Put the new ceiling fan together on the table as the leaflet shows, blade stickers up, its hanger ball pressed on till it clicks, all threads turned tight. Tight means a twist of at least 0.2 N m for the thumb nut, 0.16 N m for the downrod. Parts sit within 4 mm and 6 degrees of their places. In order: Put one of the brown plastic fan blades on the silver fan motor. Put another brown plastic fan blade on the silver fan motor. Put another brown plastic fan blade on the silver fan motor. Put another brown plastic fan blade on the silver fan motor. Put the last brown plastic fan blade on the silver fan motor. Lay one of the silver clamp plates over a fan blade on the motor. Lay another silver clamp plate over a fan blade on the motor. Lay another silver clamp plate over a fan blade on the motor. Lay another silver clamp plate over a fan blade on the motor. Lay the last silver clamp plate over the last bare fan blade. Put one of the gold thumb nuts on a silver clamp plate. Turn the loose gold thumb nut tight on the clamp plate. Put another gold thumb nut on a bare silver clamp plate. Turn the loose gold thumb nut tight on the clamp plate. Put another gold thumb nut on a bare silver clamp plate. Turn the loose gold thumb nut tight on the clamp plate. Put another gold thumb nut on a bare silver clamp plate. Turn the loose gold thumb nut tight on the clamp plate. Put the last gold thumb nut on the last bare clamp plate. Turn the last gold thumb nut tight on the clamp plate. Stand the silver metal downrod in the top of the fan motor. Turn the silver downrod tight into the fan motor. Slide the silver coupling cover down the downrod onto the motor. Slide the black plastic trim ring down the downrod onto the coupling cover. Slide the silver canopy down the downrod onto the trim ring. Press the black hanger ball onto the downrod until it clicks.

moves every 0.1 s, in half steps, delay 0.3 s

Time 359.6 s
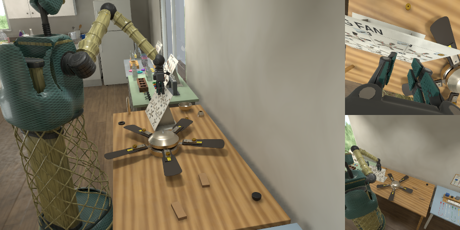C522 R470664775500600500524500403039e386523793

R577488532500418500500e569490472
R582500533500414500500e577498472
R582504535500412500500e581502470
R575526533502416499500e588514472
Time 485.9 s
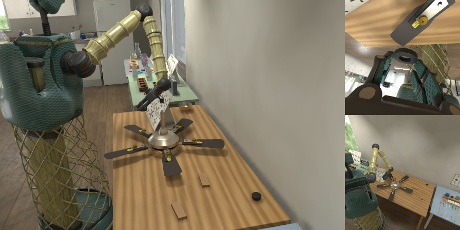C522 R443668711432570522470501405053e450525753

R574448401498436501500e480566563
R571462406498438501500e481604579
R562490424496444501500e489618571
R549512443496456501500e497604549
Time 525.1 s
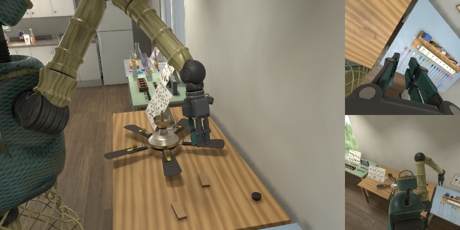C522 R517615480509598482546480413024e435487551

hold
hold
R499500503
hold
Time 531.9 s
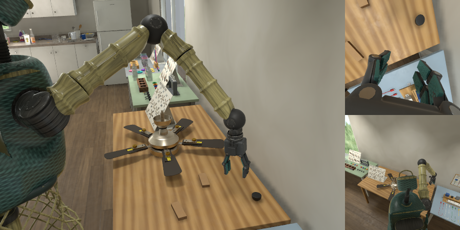C522 R560675518506600495588492453066e479532556

R567592559503474503500
R564588557503474503500
R554576550503478501500
R542560541503482501500
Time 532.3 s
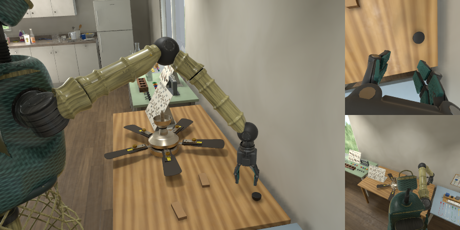C522 R575696531503600498596497471066e489555556

R527538527502488499500
R516522518502492499500
R507508510
hold
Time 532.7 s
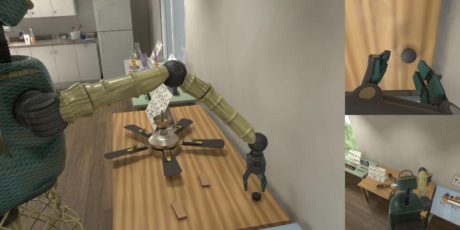C522 R587713542499600499599501487066e495577554

R501496502501500497500
hold
R498498501
R497500499e504494492
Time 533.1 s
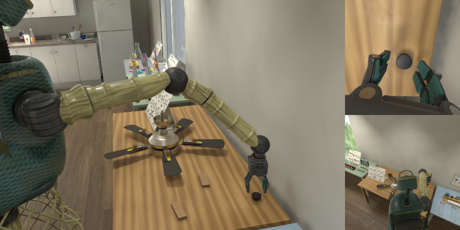C522 R589716544499600500600501490066e496582553

Re506496492
hold
R499500498
R501510497
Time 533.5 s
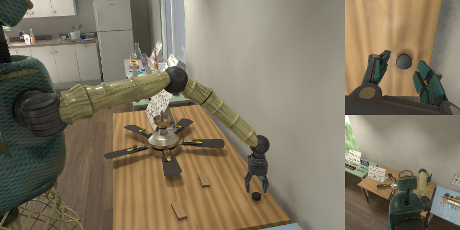C522 R589716544500600500600500491066e497581553

R503524497
R507538496
R507548496
R503544497
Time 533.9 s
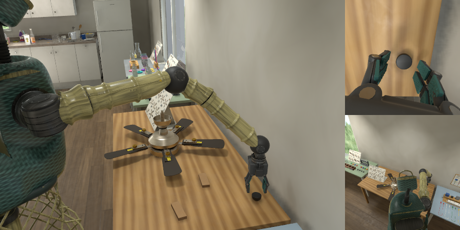C522 R589717544500600500600500491066e497582552

R500530500
R498512501
hold
hold
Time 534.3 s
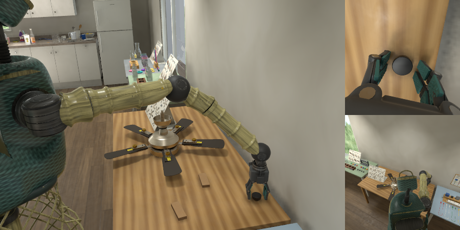C522 R591726543500600500600500491066e498592550

R498500501500500500467
hold
hold
hold
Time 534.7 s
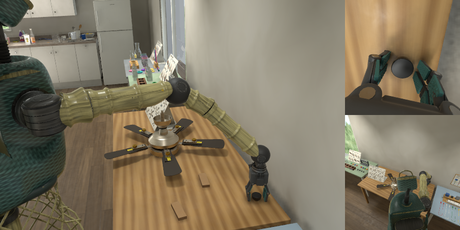C522 R591728543500600500600500490066e498593550

hold
hold
R500488500
R500474500
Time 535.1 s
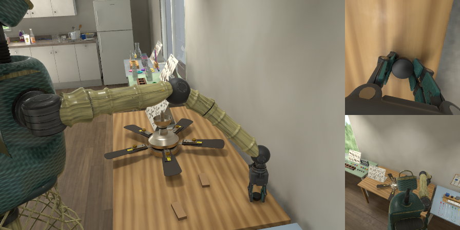C522 R590728543500600500600500490043e498593550

R499454503
R498436501e495444506
R498416501e495430506
R498408501e491424505
R498414501
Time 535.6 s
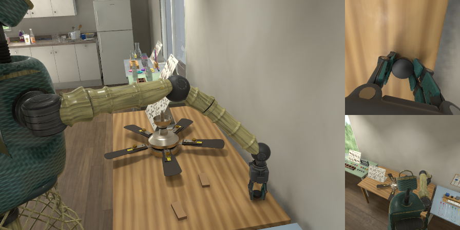C522 R591723543500600500600500490043e498589551

R500426500
R500448500
R500470500
R498488501
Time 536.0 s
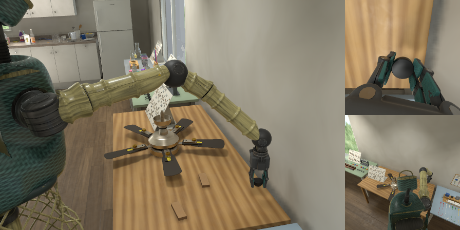C522 R590705543500600500600500491043e496573552

hold
hold
R499498503
B500500507
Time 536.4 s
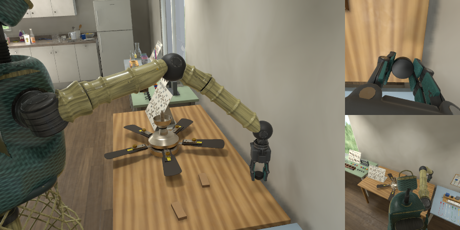C522 R591698543500600500600500490043e495568553

B500500520
R500498506 B500500534
B500500547
R496496508 B500500558
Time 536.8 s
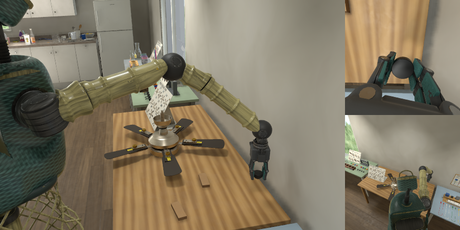C522 R590698547500600500600500492043e494568554

B500500566
R497498503 B500500572
B500500575
B500500574
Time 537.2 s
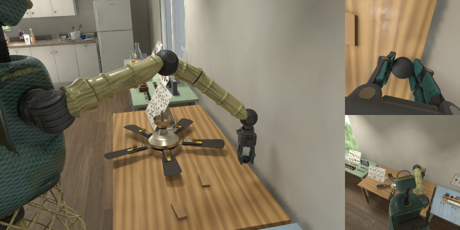C522 R582697586500600500600500507043e487568576

B500500570
B500500563
B500500553
R501498496 B500500541
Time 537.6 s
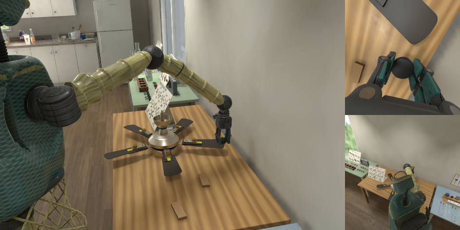C522 R560698639500600500596500529043e470568608

B500500527
R503498495 B500500514
R505498494
hold
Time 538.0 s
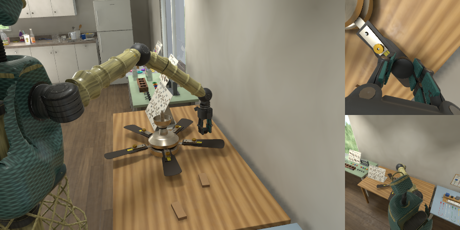C522 R539697671500600500591500542043e453568629

hold
hold
R489490499500496500500 B500500500
R477478499500490500500
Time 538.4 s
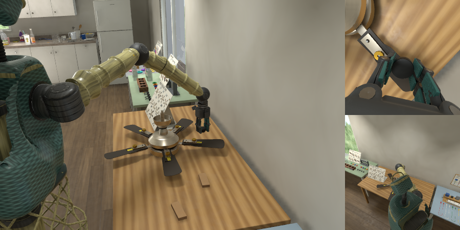C522 R538698673500600500590500544043e450568632

R458458499500482500500
R439442498500476500500
R422428497500468500500e445408498
R410418495498462501500e439396492
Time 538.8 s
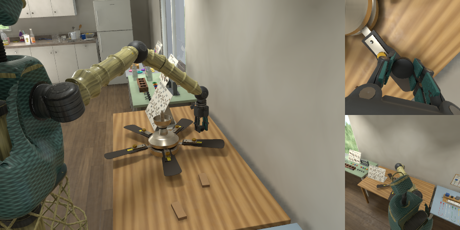C522 R535695673500600500588500548043e449565632

R406412496498460501500e435396487
R406414496498462501500e433402481
R407414498498462501500e432406477
R407414498498460501500e433410473
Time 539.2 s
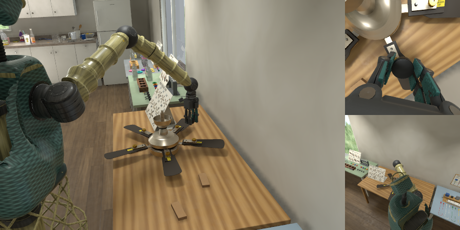C522 R518679672500600501573499568043e438546632

R405414497498460501500e421418475
R402420495498460501500e406434481
R396442497499456503500
R394468498499454503500
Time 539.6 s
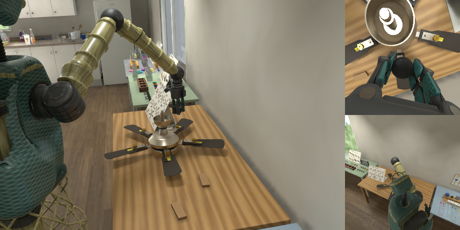C522 R498661672501600501550499586043e423525627

R409498497498462501500
R428516498498470501500
R452522500499478503500e492494496
R473516500501488502500e505496496
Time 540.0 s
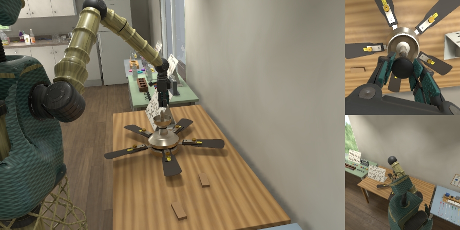C522 R477651671501600501521499598043e405511621

R489508499e504498499
R497500499500498500500e502500499
hold
R498500501
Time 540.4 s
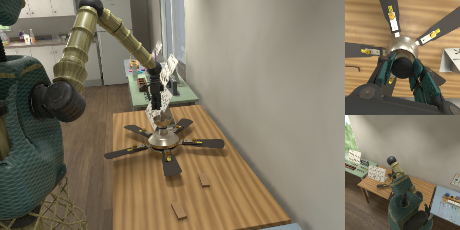C522 R467655671500600500508500600043e401510621

R500500500
hold
hold
R509500501
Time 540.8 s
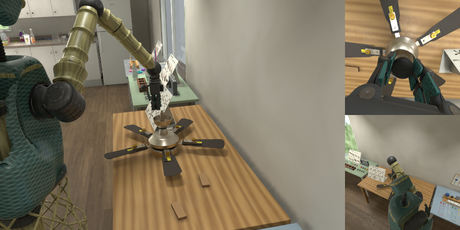C522 R467655671500600500507500600043e402510621

R520502502
R532506502
R539508504
R528510504
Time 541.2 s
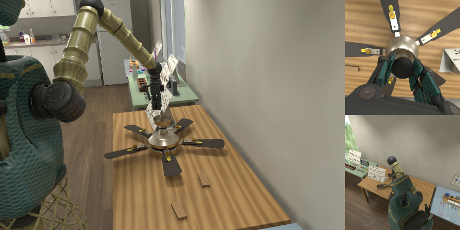C522 R469655671500600500507500600043e402510621

R513510502
R504506499
hold
hold
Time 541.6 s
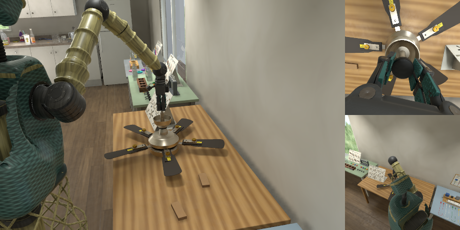C522 R475657672500600500507500600043e407513622

R498502501
R498506501
R497510499
R497510499
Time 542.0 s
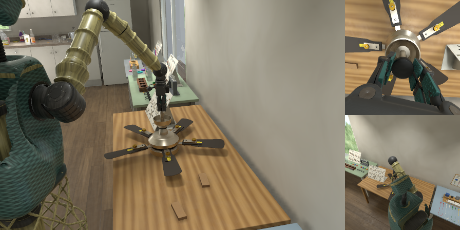C522 R476657672500600500507500600043e408513623

R500510500e511502501
R500508500
R500508500
R497510499
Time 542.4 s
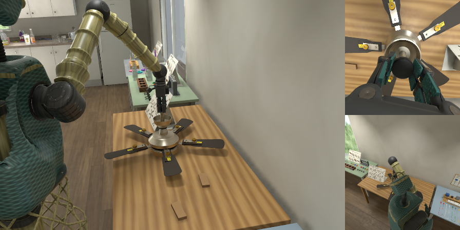C522 R475660672500600500507500600043e408514623

R497510499
R500510500
R500500500
hold
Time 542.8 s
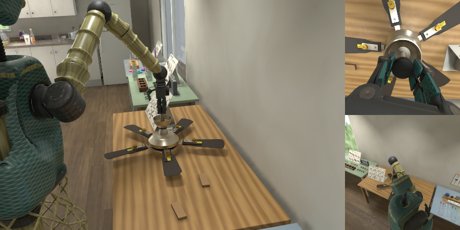C522 R476662672500600500507500600043e410515624

hold
hold
hold
hold
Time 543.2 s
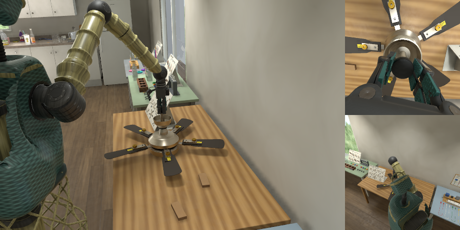C522 R476662672500600500507500600043e409515624

R498504501
R498506501
R498510501
R500512500
R500516500
R500518500
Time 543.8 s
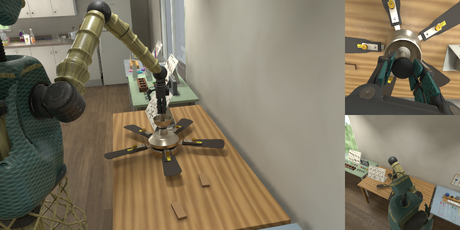C522 R476662672500600500507500600043e409516624

R498522501
R497522499
hold
hold
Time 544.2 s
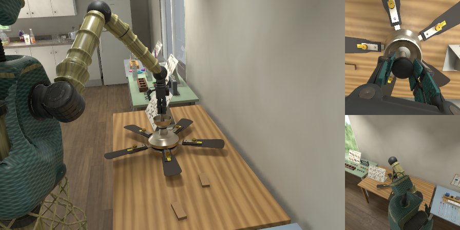C522 R476662672500600500507500600043e409516624

hold
R498516501
R498510501
R497506499
R497500499
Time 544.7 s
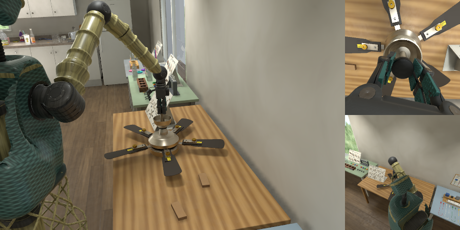C522 R476662672500600500507500600043e409516624

R498498501
R498496501
hold
hold
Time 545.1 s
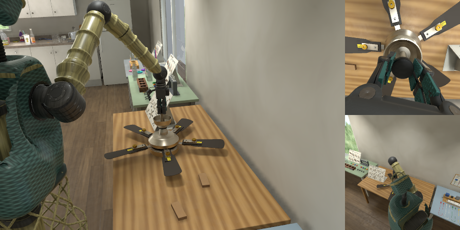C522 R476662672500600500507500600043e409516624

R497494499
hold
hold
R497498499
R497500499500500500523
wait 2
R500500500
hold
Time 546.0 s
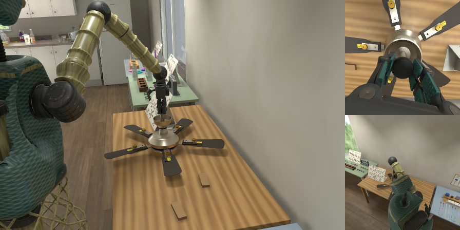C522 R476662672500600500507500600044e409516624

hold
hold
R500484500
R497468497e495478485
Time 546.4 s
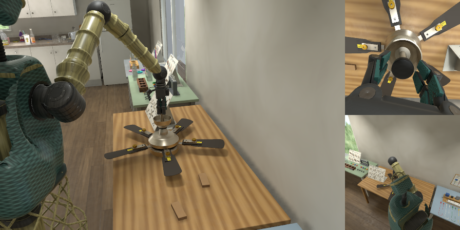C522 R476662672500600500507500600066e409516624

R490448482
R480436462500500500524
R462438432
R445450404e462424439
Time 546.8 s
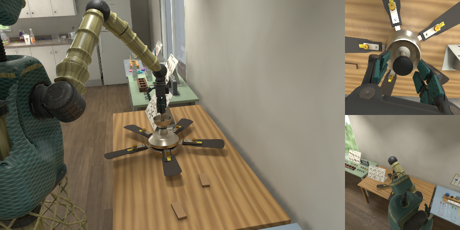C522 R475658671500600500507500600066e408514623

R438460390e466422431
R437462386e461428429
R437462388e458434427
R439464393
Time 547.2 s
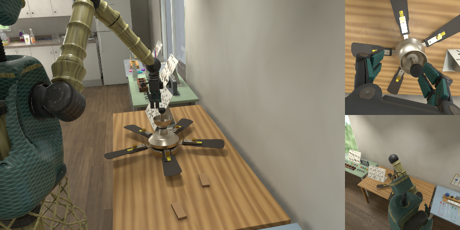C522 R466645655501600500507499600090e401500612

R448468407
R458474425
R472484450
R483492472e493486477
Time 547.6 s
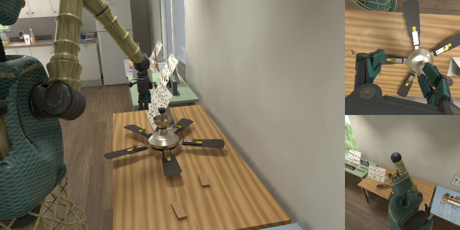C522 R453638631501600501507499600090e392485596

R492496488e502494487
Re501498496
hold
hold
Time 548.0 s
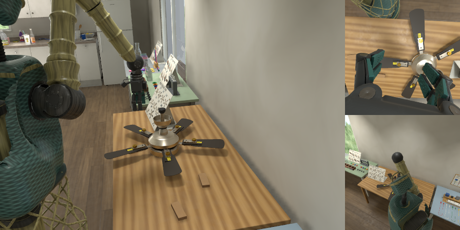C522 R447634622500600500507500600090e387479587

hold
hold
hold
hold
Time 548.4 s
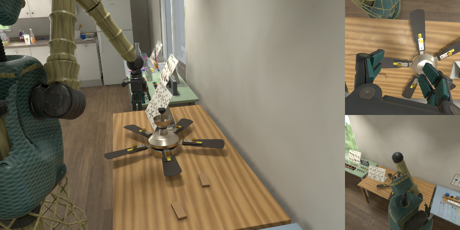C522 R447634621500600500507500600090e387478587

hold
hold
hold
hold
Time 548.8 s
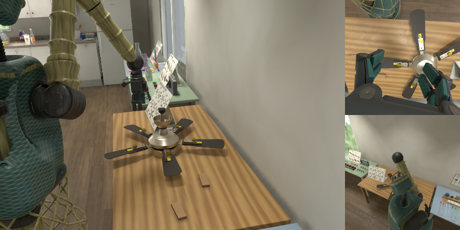C522 R448634621500600500507500600090e387479587

hold
hold
hold
hold
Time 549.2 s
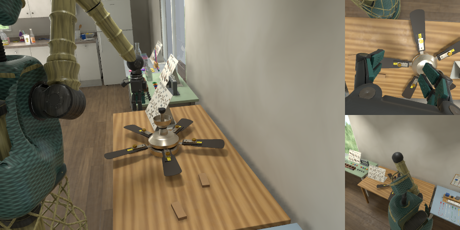C522 R448634621500600500507500600090e387479587

done
